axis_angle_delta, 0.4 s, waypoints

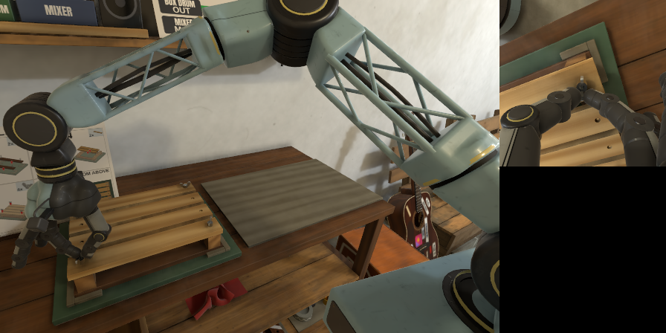R 455 644 118, 1 1 -100, 24 97 1, 1, tips 0 -14 176, 30 100 174, 0 11 178, -30 94 176. Base. Camera -59 470 546, 84 -32 -45, -33 -94 6

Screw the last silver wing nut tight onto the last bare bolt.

position: -2.2 2.8 0.1; rotation: -0.03 -0.01 -1.00 1.4; gripper: 2.0; thumb: 0.0 -1.2 0.0; index: 0.0 1.4 -0.9; middle: 0.0 1.1 0.0; ring: 0.0 1.7 -0.9
base: 0.0 0.0 0.0
